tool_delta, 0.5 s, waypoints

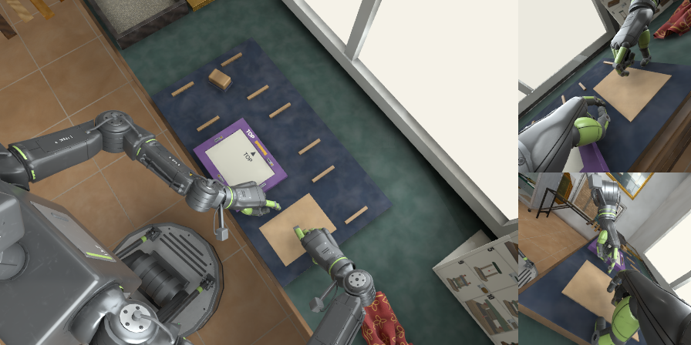R 120 1014 118, -16 96 23, -56 -28 78, 30, tips 16 15 107, 16 78 108, 6 44 74, -10 40 66, -21 39 60. L -16 1022 215, 13 99 -8, -95 10 -29, 0, tips 33 -78 94, 29 -110 121, 5 -40 64, -10 -38 58, -22 -38 54. Base. Camera 1042, -1 95 31, 100 1 0

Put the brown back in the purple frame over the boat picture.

R501498508500500500501t500500500i500500500m500500500r500500500l500500500 L500502508t500500500i499501500m500500500r500500500l500500501 B500500500
